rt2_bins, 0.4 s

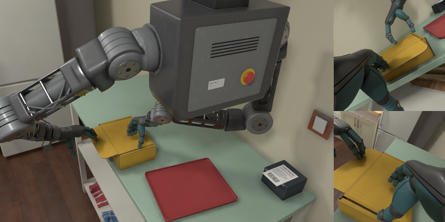R 305 100 103, 3 25 -97, 100 6 5, 71, tips 15 4 124, 21 92 126, 4 89 126, -13 92 122. L 390 292 68, 5 -38 -92, -11 92 -39, 95, tips 15 8 124, 21 -101 125, 4 -102 125, -12 -102 122. Base. Camera -599 487 865, 73 -43 -53, -48 -87 5

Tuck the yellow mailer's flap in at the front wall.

0 171 83 127 129 132 130 84 128 131 128 128 125 128 128 127 127 128 125 128 128 128 118 129 129 128 4 128 128 128 128 128 128 128 128 128 128 128 128 128 128 128
